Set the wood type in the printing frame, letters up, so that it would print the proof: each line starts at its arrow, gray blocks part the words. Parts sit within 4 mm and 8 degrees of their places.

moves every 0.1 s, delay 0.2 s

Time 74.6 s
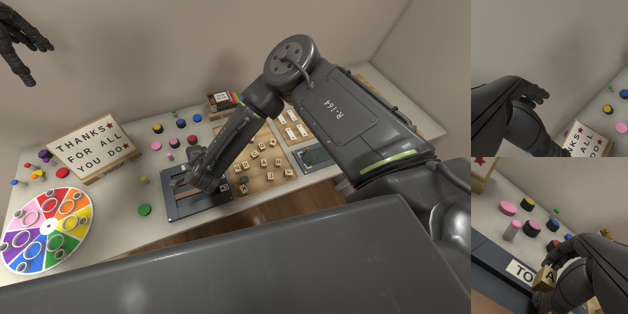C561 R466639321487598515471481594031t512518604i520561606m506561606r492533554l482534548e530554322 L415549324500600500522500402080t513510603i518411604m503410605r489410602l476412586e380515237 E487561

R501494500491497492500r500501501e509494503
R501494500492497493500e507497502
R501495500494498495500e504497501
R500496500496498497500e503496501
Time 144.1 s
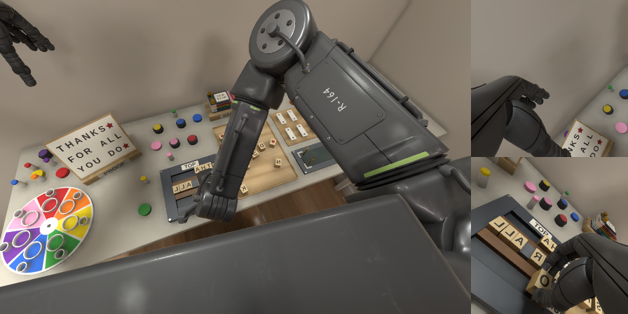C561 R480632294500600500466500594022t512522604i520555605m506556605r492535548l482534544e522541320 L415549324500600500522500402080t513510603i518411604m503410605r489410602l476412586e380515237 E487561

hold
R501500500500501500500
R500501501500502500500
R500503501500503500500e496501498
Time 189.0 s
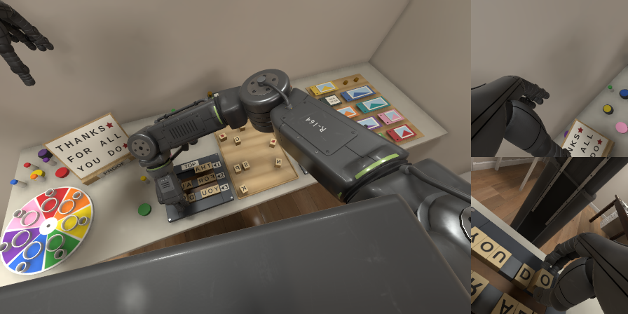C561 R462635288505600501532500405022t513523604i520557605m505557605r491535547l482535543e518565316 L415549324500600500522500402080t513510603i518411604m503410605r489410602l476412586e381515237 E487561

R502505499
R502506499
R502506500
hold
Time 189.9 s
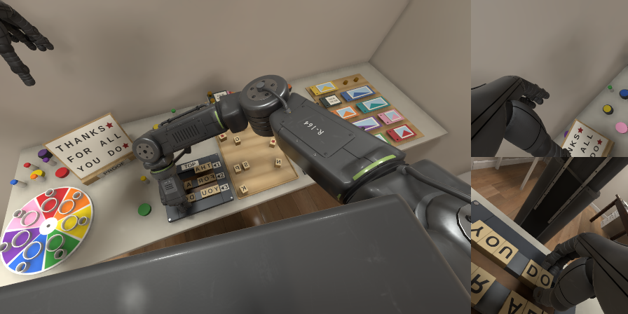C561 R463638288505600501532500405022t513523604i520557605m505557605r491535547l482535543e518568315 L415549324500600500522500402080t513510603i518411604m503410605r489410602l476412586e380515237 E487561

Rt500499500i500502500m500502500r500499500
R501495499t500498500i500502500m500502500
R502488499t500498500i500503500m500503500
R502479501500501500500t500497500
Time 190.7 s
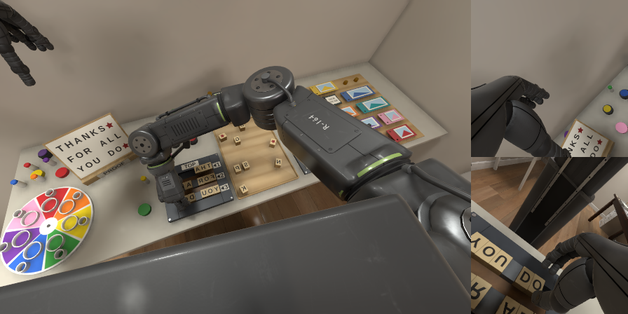C561 R463631289505600501530500405031t513518604i520561606m505561605r491535548l482534543e519564317 L415549324500600500522500402080t513510603i518411604m503410605r489410602l476412586e380515237 E487561

R525492552499534502500l501500504e546481518
R529497563500540502500r500500502e555486515
R532499568501543501500r500500502l501499502e558493510
R533500570501545501500
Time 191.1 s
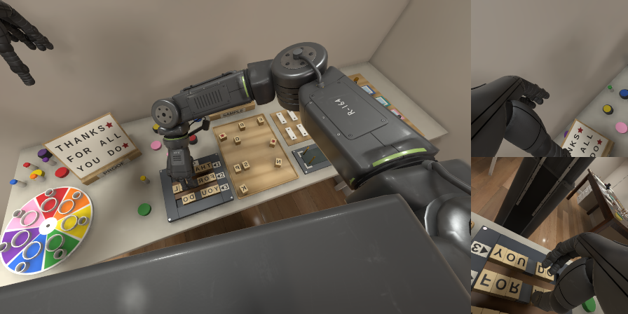C561 R470626304504600499497499400032t513518604i520562606m505561605r491534553l482533548e532557323 L415548324500600500522500402080t513510603i518411604m503410605r489410602l476412586e381515237 E487561

R533502569501545501500l500500501
R532507567501543502500r500500501
R530513562502540501500
R525517551502533501500
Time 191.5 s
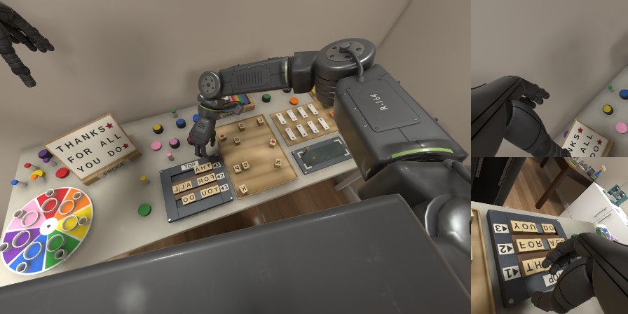C561 R480627329501600498444499417032t513518604i520562606m505561605r492534555l482533550e552557325 L415549324500600500522500402080t513510603i518411604m503410605r489410602l476412586e380516237 E487561

R519518538502525500500
R511516523501515500500
R505513511501508500500
R502507503
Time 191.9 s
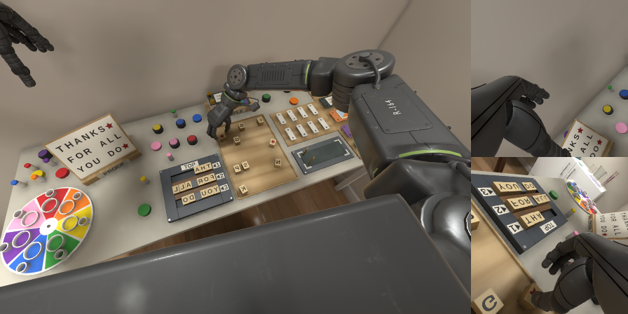C561 R489633347500600499417500445032t513518604i520562606m505561605r492533556l482533550e563560324 L415549324500600500522500402080t513510603i518411604m503410605r489410602l476412586e380516237 E487561

R501503500
hold
hold
hold
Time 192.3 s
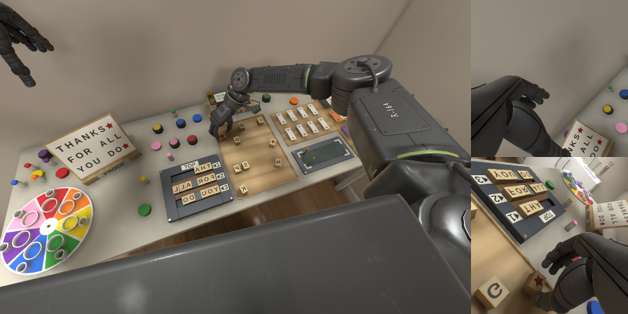C561 R490635349500600500414500449032t513518604i520562606m505561605r492533556l482533550e563563324 L415549324500600500522500402080t513510603i518411604m503410605r489410602l476412586e380516237 E487561

hold
hold
R500499498
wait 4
R500501499
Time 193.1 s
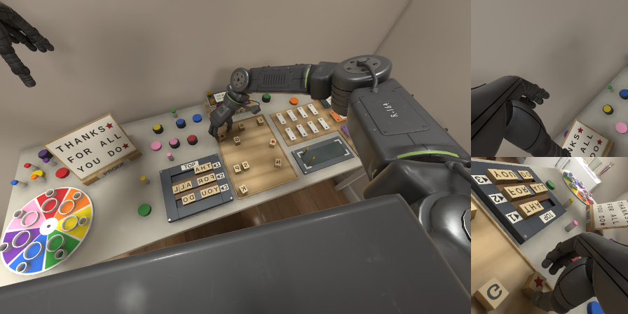C561 R489635349500600500414500449032t513518604i520562606m505561605r492533556l482533550e563563324 L415549324500600500522500402080t513510603i518411604m503410605r489410602l476412586e380516237 E487561

R500504499
R500505499e495502501
R500506499e496502500
R500506499e496503500
R501506499e497504499
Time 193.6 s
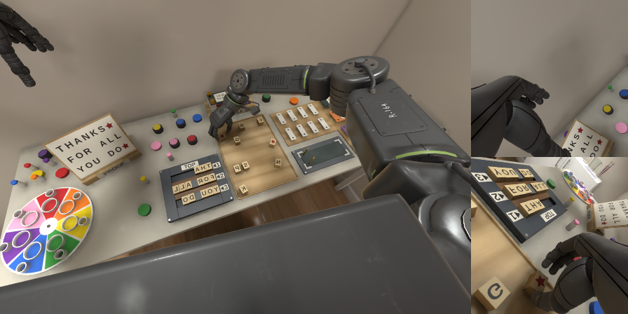C561 R489637349500600500414500449032t513518604i520562606m505561605r492533556l482533550e562563324 L415549324500600500522500402080t513510603i518411604m503410605r489410602l476412586e380515237 E487561

R501506498
hold
R501501499
hold
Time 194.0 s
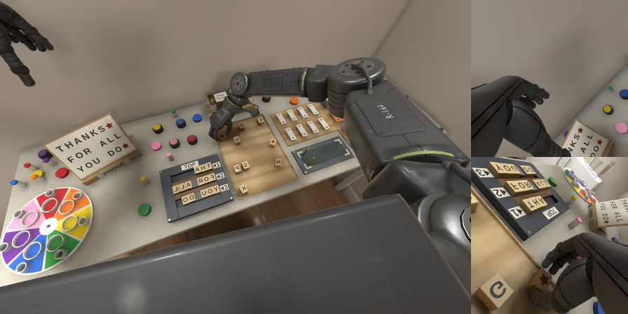C561 R489639349500600500414500448032t513518604i520562606m505561605r492533556l482533550e562564324 L415549324500600500522500402080t513510603i518411604m503410605r489410602l476412586e380515237 E487561

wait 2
R501500499t500501500i500498500m500499500
Rt500505500i500494500m500495500
Ri500494500
R501499499i500494500m500495500
R501493499t500501500i499498500m500499500
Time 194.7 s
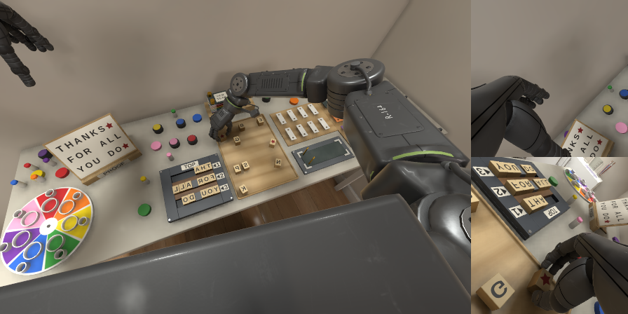C561 R489640349500600500414500449026t513520604i520559606m505559605r492533556l482533550e561564323 L415549324500600500522500402080t513510603i518411604m503410605r489410602l476412586e380516237 E487561

R501485499t501506499i499497499m500498499r500500499l500500499
R501475499t501511497i499495498m500497498r500500497l500500498
R500469497500498500500t501512497m500496498l501500498
R496467492500495500500t501513497i499493498m500494498l501500498e501481503
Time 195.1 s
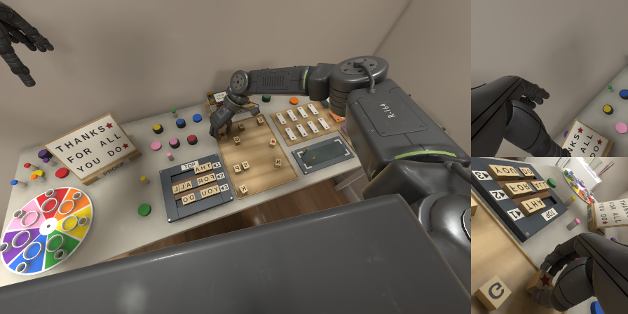C561 R489636349500600500414500449023t513521605i520556606m505557605r492533555l482533550e562563324 L415549324500600500522500402080t513510603i518411604m503410605r489410602l476412586e380516237 E487561

R492471483500490500500t501511497r500500498l501500498e497483503
R485481470500482500500r500500498e488489503
R480491458499474500500r500500498l500500498e481497502
R474497447499467500500e471501502
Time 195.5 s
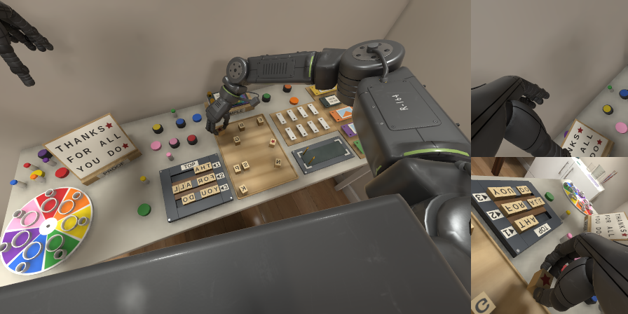C561 R487625345500600500419500442022t513522604i520556605m506557605r492533552l483533547e564556324 L415549324500600500522500402080t513510603i518411604m503410605r489410602l476412586e380515237 E487561

R470499440499463500500t501512497m499495499r500500498l500500498e463503501
R468499437500461500500e455503500
R468499436500461500500e451504497
R469500436500461500500r500501498l500501498e445504494
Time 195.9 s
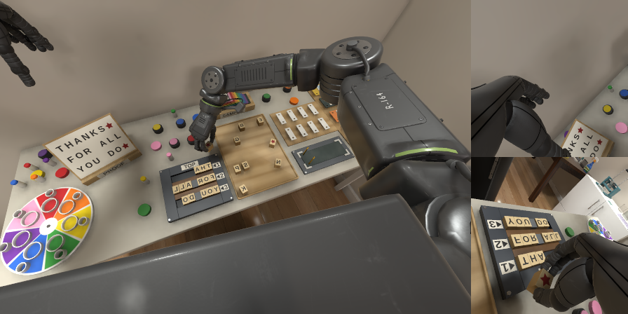C561 R477625326500600500449500414022t513522604i520556605m505556605r492533550l482533545e555556325 L415549324500600500522500402080t513510603i518411604m503410605r489410602l476412586e380516237 E487561

R469502437499461500500e442506489
R471506439499462500500e442514484
R473510443499465500500e447525479
R477514453500471501500e455524478
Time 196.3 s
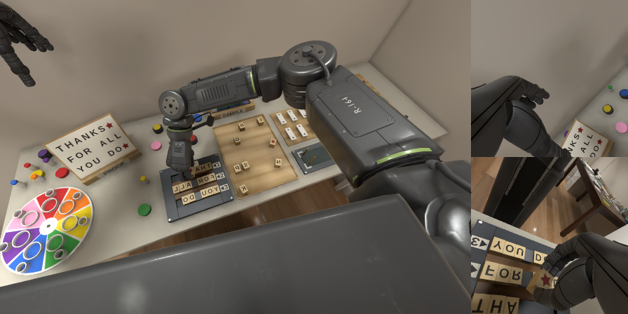C561 R466625304501600500496500400022t513522604i520556605m505556605r492534548l482534543e536557324 L415549324500600500522500402080t513510603i518411604m503410605r489410602l476412586e380515237 E487561

R483516464500478501500r500501499l500501500e463515480
R490513478500487501500
R496510488500493500500
hold
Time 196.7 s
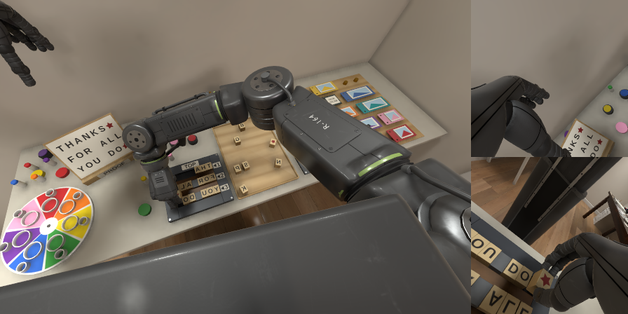C561 R458630288500600500530500405022t513522604i520556605m505556605r492535547l482535543e519564317 L415549324500600500522500402080t513510603i518411604m503410605r489410602l476412586e381515237 E487561

R501502498t500512497r499501500
hold
hold
hold
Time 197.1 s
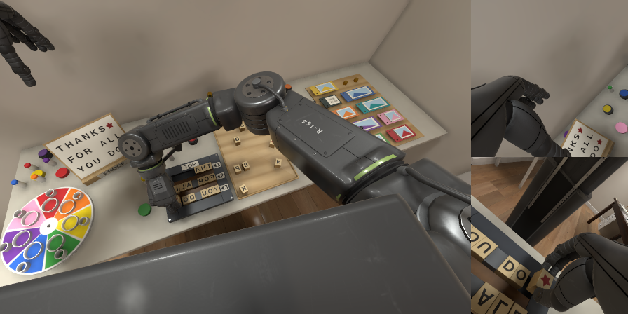C561 R457632286501600500534500406022t512522604i520556605m505556605r492535547l482535543e515565314 L415549324500600500522500402080t513510603i518411604m503410605r489410602l476412586e380515237 E487561

R501501500
R501503500500502500500
R502504501
R503505501
R504505501
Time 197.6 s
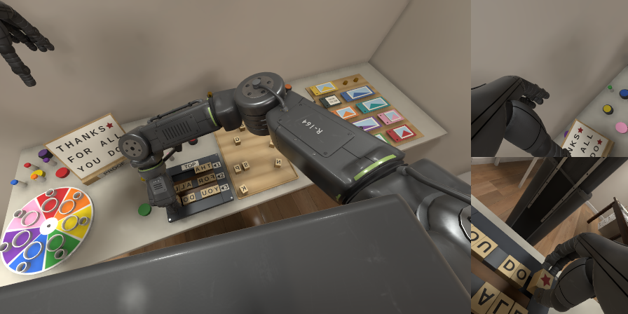C561 R457633286501600500533500406022t512522604i520556605m505557605r491536547l482535543e515566314 L415549324500600500522500402080t513510603i518411604m503410605r489410602l476412586e380515237 E487561

R504505500
R502504499
R501504499
R501505499
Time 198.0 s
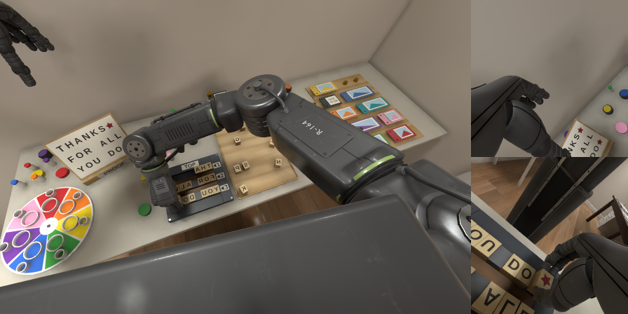C561 R458635287501600500532499405022t512522604i520556605m505557605r491536547l482535543e516567314 L415549324500600500522500402080t513510603i518411604m503410605r489410602l476412586e380515237 E487561

R501506499
R501506499
R501507499e500509497
hold
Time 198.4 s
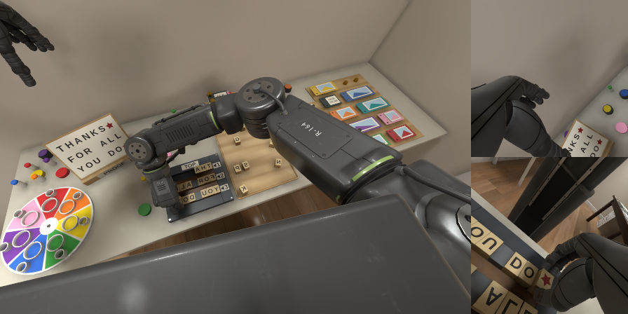C561 R458637286501600500532499405021t512522604i520556605m505557605r491536547l482535543e516568314 L415549324500600500522500402080t513510603i518411604m503410605r489410602l476412586e380515237 E487561

hold
R501500500t502510498m500493498
hold
hold
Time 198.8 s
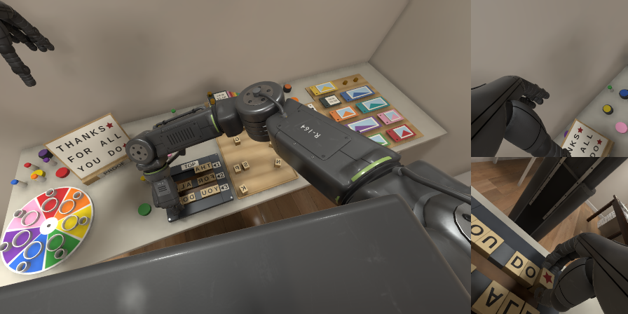C561 R457638286501600500532500405022t512523604i520557605m505558605r491536547l482535543e516570314 L415549324500600500522500402080t513510603i518411604m503410605r489410602l476412586e380515237 E487561

hold
R501500501
hold
hold
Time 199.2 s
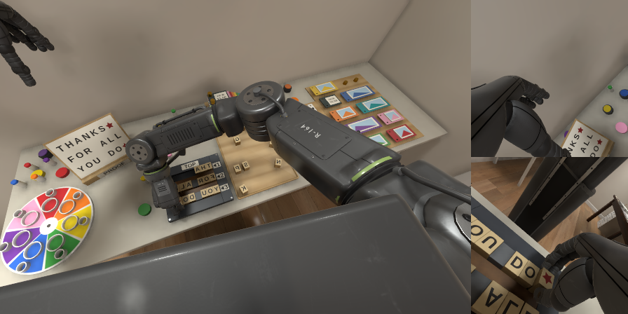C561 R458638286501600500532500405022t512522604i520557605m505557605r491536547l482535543e516570314 L415549324500600500522500402080t513510603i518411604m503410605r489410602l476412586e380515237 E487561

R500499501
R500496501
R501493501e497494501
R501490500498500500500e497489502
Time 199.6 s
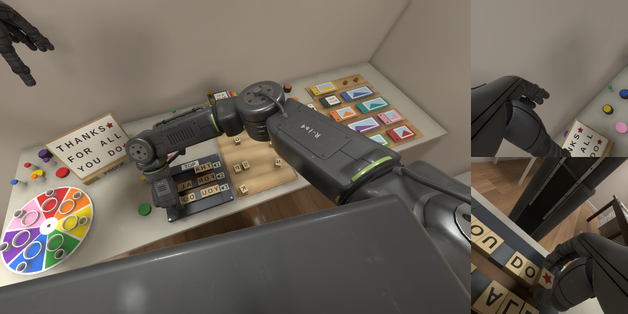C561 R457637286501600500532499405022t512522604i520557605m505557605r491536547l482535543e516570314 L415549324500600500522500402080t513510603i518411604m503410605r489410602l476412586e380515237 E487561

R501490500495500498500e492485500
R500491500492499496500t501512497i500494499e484481496
R499494501490499495500e479478492
R498497501490499495500e473474487
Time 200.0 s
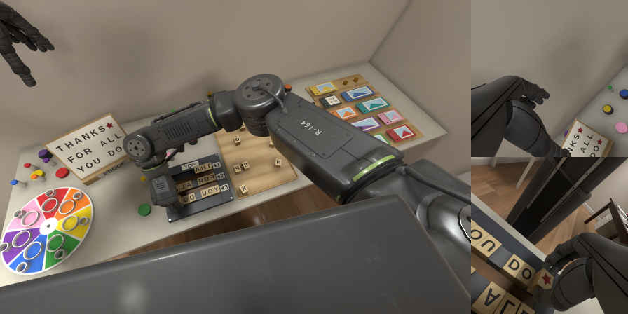C561 R457634287502600496532496406022t512522604i520556605m505556605r491536547l482535543e515566314 L415549324500600500522500402080t513510603i518411604m503410605r489410602l476412586e380515237 E487561

R499499501491500496500e472476485
R500499501493500497500e477480485
R501498501
Re491494494
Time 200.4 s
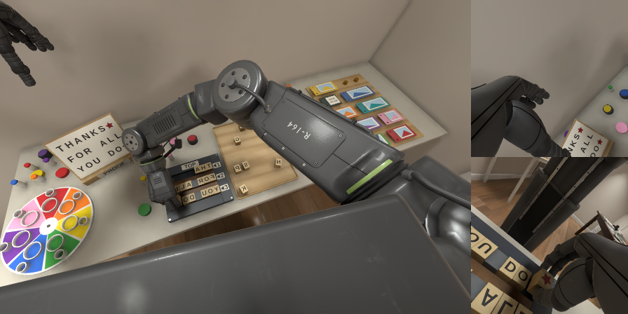C561 R457633287508598484533482407022t512522604i520556606m505556605r491536547l482535543e507557310 L415549324500600500522500402080t513510603i518411604m503410605r489410602l476412586e381515237 E487561

hold
hold
hold
hold
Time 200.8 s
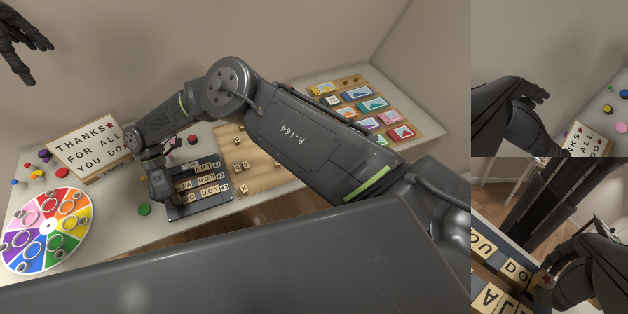C561 R457633287509598482533480408022t512522604i520556606m505556605r491536547l482535543e503554308 L415549324500600500522500402080t513510603i518411604m503410605r489410602l476412586e380515237 E487561

R501501498
R501503497
R503505498501500501500
R504505499502500503500e508503505
R505505500503500505500e508501507
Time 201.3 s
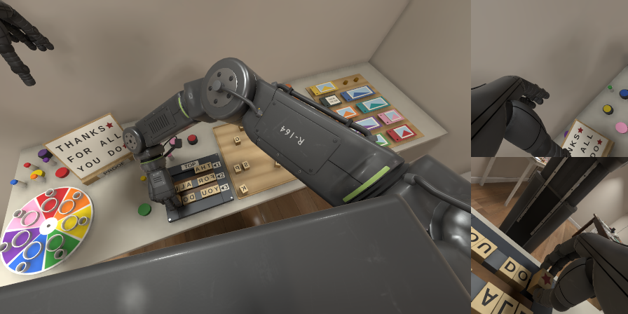C561 R457634287509598482533480408022t512522604i520556606m505556605r491536547l482535543e503554308 L415549324500600500522500402080t513510603i518411604m503410605r489410602l476412586e381515237 E487561

R503504500e507504505
R501504499e504508502
R500505499
R500505499
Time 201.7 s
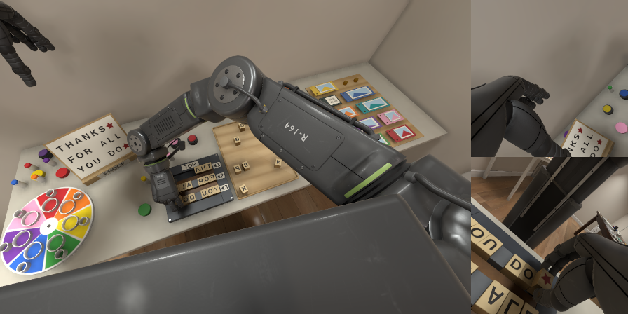C561 R458636287505599484534484407022t512522604i520556606m505556605r491536547l482535543e505555310 L415549324500600500522500402080t513510603i518411604m503410605r489410602l476412586e380515237 E487561

R501506499
R502507499
R502507500
R501498500
